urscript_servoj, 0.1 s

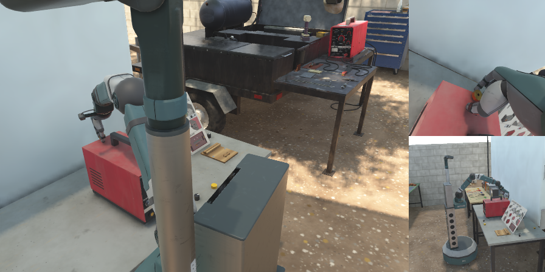R joints 30 34 78 31 0, 656 -321 245, 0 0 -100, 87 -49 0, 19, tips 15 25 124, 16 73 126, 6 44 71. Torso joints 568. Base. Camera -266 443 816, 45 -77 -46, -87 -49 -2
servoj([0.5178, 0.5946, 1.3590, 0.5453, -0.0032])
rq_move(206)
set_thumb([0.015, 0.025, 0.124])
set_index([0.016, 0.073, 0.126])
set_middle([0.006, 0.044, 0.071])
set_torso([0.568])
set_base([0.000, 0.000, 0.0000])

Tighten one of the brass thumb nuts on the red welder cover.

servoj([0.5494, 0.6296, 1.3018, 0.5690, -0.0004])
rq_move(210)
set_index([0.015, 0.069, 0.125])
set_middle([0.006, 0.044, 0.073])
set_base([0.000, 0.000, -0.0005])
